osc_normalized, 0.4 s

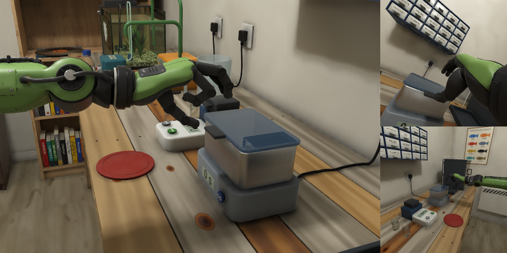R 606 -385 191, 74 -1 -68, 67 -14 73, 60, tips 15 9 124, 23 85 125, 6 84 125, -10 40 66. Camera 385 -901 387, 32 87 -38, 94 -34 1

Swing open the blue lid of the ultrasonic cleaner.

[0.000, -0.004, -0.238, 0.000, 0.000, 0.000, -0.26, 0.000, 0.000, 0.000, 0.000, 0.000, 0.000, 0.000, 0.000, 0.000, 0.000, 0.000, 0.000]
